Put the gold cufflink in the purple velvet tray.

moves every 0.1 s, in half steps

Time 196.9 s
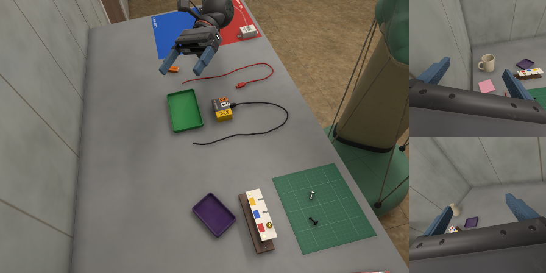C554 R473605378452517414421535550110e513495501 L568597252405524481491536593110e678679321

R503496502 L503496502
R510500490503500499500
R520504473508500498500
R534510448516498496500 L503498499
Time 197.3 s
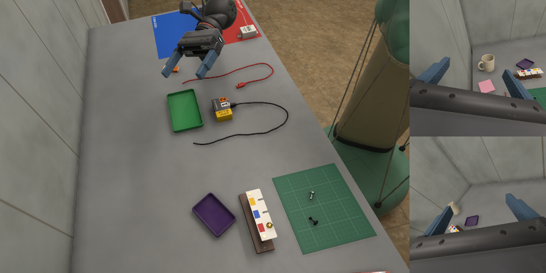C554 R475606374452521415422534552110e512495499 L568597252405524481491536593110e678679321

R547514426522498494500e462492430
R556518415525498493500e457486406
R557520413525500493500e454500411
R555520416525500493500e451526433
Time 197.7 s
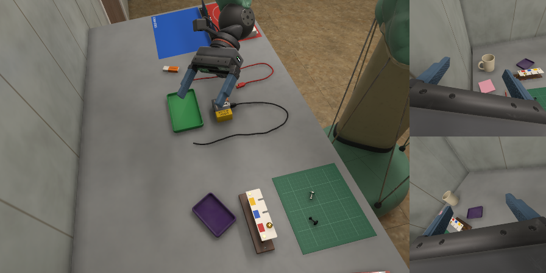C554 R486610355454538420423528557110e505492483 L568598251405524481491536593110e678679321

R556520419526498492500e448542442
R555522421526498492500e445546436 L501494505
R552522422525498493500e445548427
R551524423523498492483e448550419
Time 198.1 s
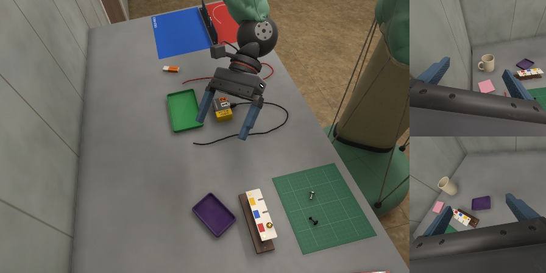C554 R498616338457555428423521561110e494500469 L568597252405524481491536593110e678679321

R548524429520498493500e454546416 L505498499
R545522434520498493466e463536412
R542522439520498493500e481504392 L503496502
R539522440519498495500
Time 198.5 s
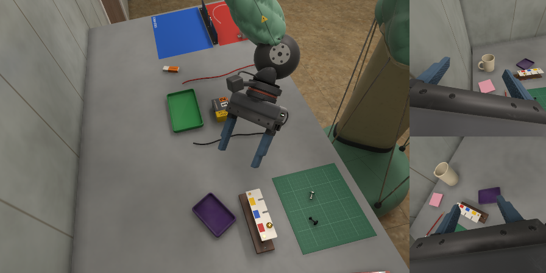C554 R506622324461567437424515563076e488505450 L568597252405524481491536593110e678679321

R542528434519498495484
R545538429523498492500
R547546423526498492483e522490342
R546554425526498492500e499538370
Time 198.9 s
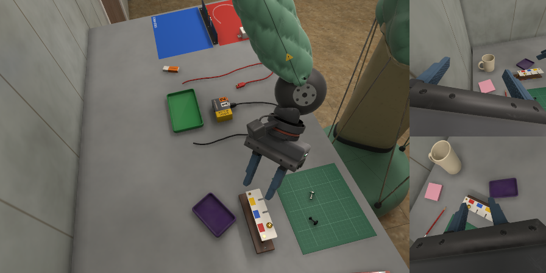C554 R516631308465579450424507564043e493497417 L569598251405524481491536593110e678679321

R536560438523498492483e483566398
R525560452520498493500e483568414
R515554470516498496500e496548426 L502496504
R508544482514498496500e501536443
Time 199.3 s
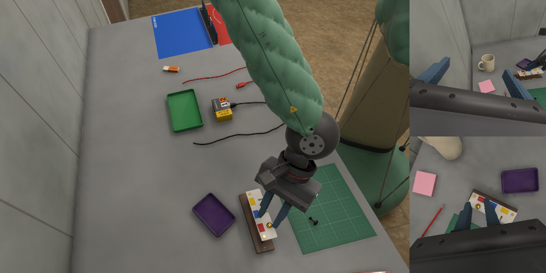C554 R521644298469587462423501564025e491508400 L568597252405525481491536593110e678679322

R505528491508500498500e494534466
hold
R501500503
hold
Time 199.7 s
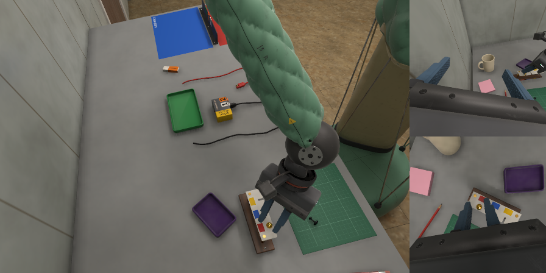C554 R521647298470588464423500564025e490511397 L568597252405524481491536593110e678679322

hold
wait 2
R503494502
hold
hold
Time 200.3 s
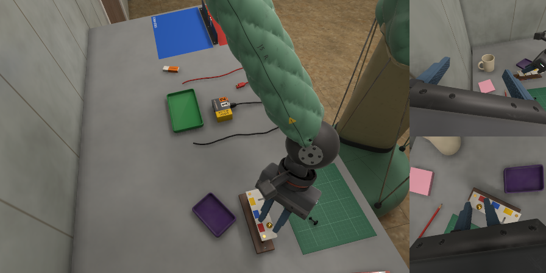C554 R521647298470588464423500564025e491511397 L568597252405524481491536593110e678679321

hold
R502504501500498500500
R502514501
R502518501
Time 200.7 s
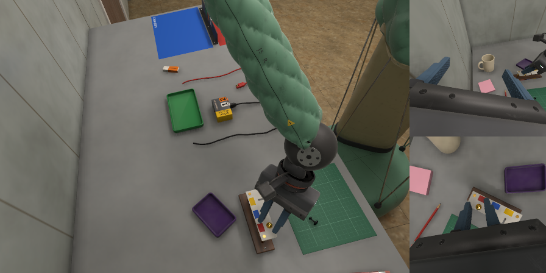C554 R521649298470588464423500564025e490512396 L568597252405524481491536593110e678679321

R502514501
R502508501
R502502501500500500500
hold
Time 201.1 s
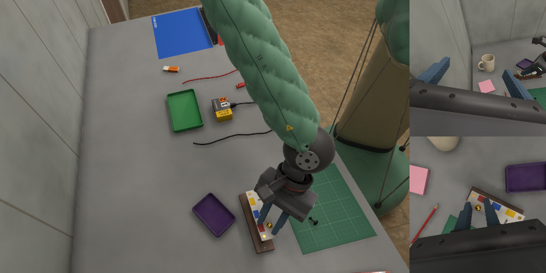C554 R520651298470588464423500564025e490514395 L568597252405524481491536593110e678679321

hold
R502498501500500500474
hold
hold
R503496502
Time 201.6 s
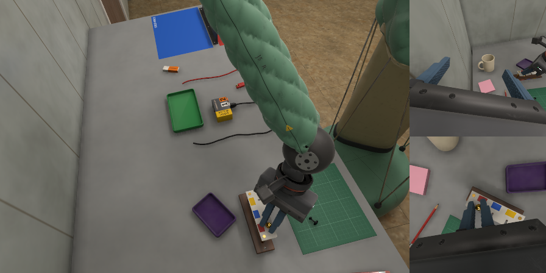C554 R521651297470588464423500564012e490514395 L568597252405524481491536593110e678679322

hold
hold
R508494502
R512492503
R520492505
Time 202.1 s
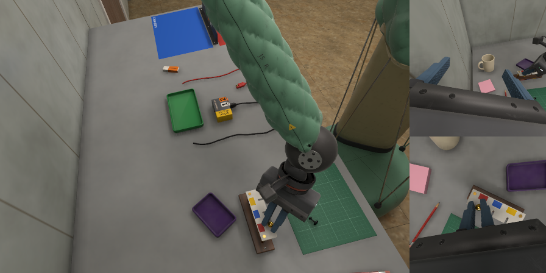C554 R522651298470588464423500564012e490514395 L568597252405524481491536593110e678679322

R525492505
R527488506
R522480506
R516468505
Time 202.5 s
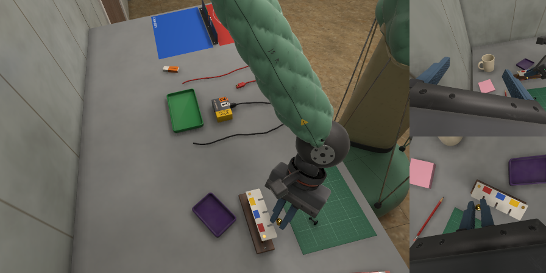C554 R526648299470588464423500564012e491512394 L568597252405524481491536593110e678679322

R505460503e505484507
R487460506499502502500e500488521
R467462509499506502500e495490529
R444472516498508503500
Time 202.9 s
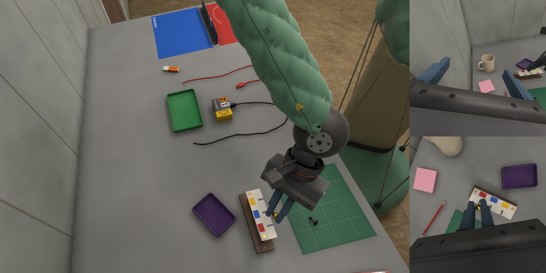C554 R522640300469588464425500566012e491508400 L568597252405524481491536593110e678679321

R426480520495510504500
R411492522494510506500
R404504523496510507500e477530544
R404518523496512507500
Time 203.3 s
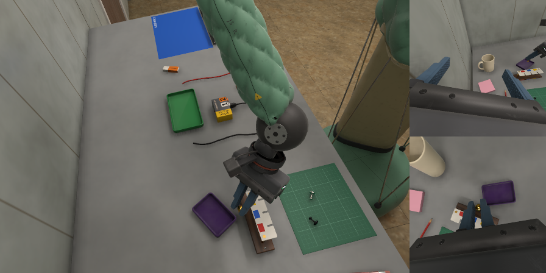C554 R505640304464586463429500570012e487510412 L568597252405524481491536593110e678679321

R413530523495512504500
R432540518495510504500
R448548514497510505500
R474544508497508505500
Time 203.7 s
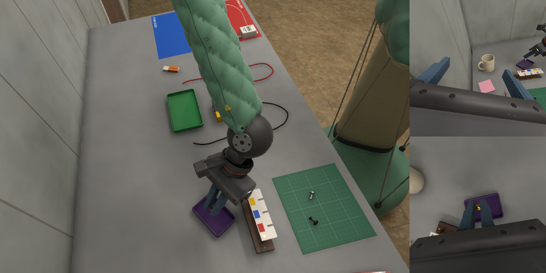C554 R488650308458583464435500576012e483518417 L568597252405524481491536593110e678679321

R491534504
R498516503
R501502503
hold
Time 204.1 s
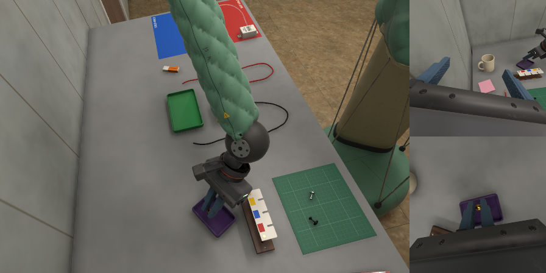C554 R487654308457583464436500577012e481522416 L568597252405524481491536593110e678679321

hold
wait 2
R504496500
R505496499
hold
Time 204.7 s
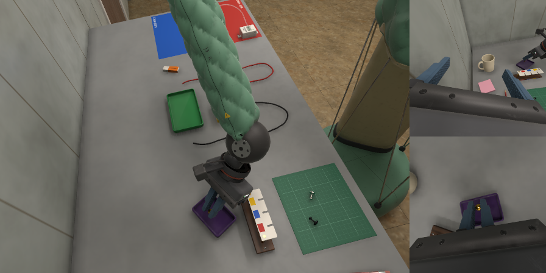C554 R487654308457583464436500577012e481522415 L568597252405524481491536593110e678679321

hold
hold
R502506501
R503514502e496522484
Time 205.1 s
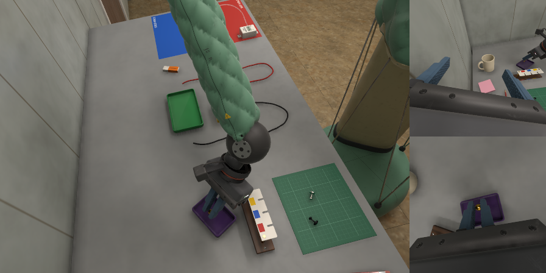C554 R487654307457583464436500577012e481522415 L568597252405524481491536593110e678679321

R502516501
R501514503
R502510501
R503504502
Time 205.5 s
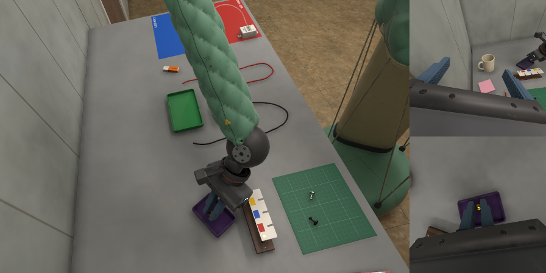C554 R487659307457583464436500577012e481525414 L568597252405524481491536593110e678679321

hold
hold
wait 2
R502496501500502500528
hold
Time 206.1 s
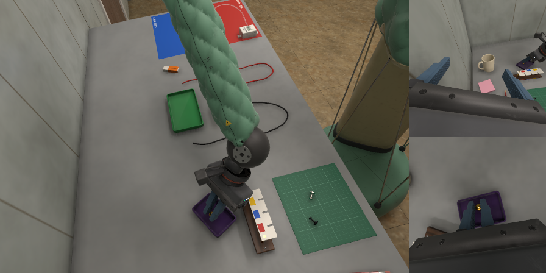C554 R487659308457583464436500577012e481525414 L568597252405524481491536593110e678679321

hold
hold
R502494501500500500510
R503480502
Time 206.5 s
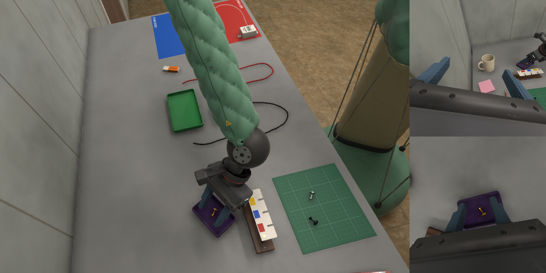C554 R487659308457583464437500577049e481525414 L568597252405524481491536593110e678679321

R507460504499500502512
R513434510
R521418516500500500512e509460533
R527410520e511460537
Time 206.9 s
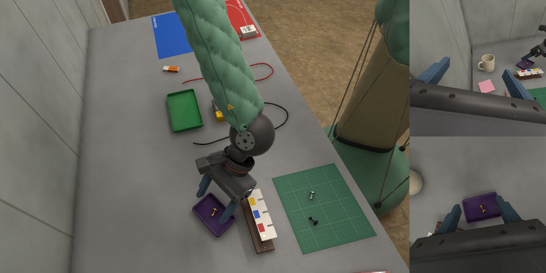C554 R489647309456582464437500577074e482519420 L568597252405524481491536593110e678679321

R530416524500500500506
R527434520
R519452515
R511474509
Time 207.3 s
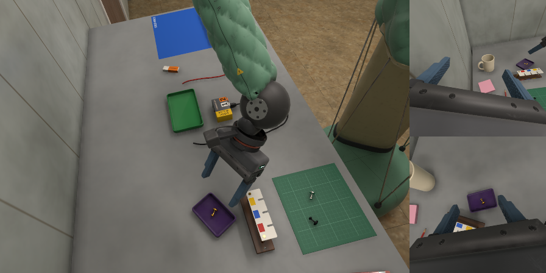C554 R495633314456582463436501577080e484511429 L568597252405524481491536593110e678679321

hold
hold
hold
hold
hold
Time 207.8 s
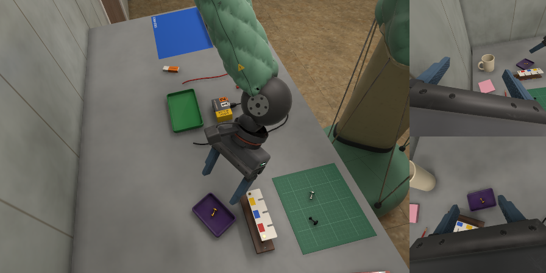C554 R495632314456582464437500577080e485511429 L568597252405524481491536593110e678679321

R503494502
hold
hold
hold
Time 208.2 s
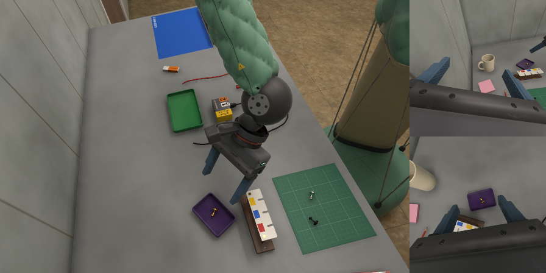C554 R495632314456582464437500577080e485510429 L568597252405524481491536593110e678679321

hold
hold
hold
hold
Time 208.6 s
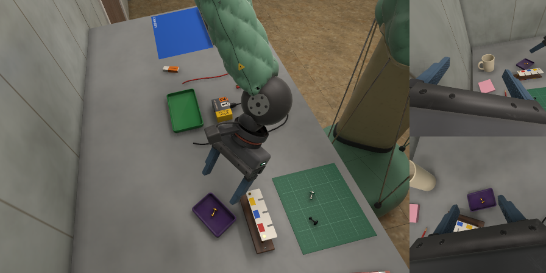C554 R495632314456582464437500577080e485510429 L568597252405524481491536593110e678679321

hold
hold
hold
hold
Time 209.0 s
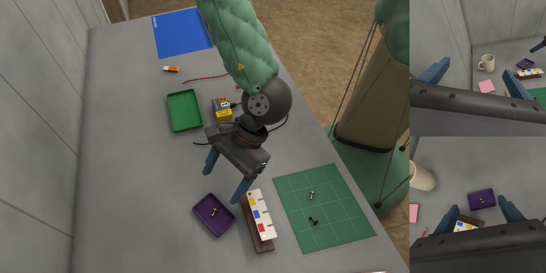C554 R495632314456582464437500577080e485510429 L568597252405524481491536593110e678679321

done
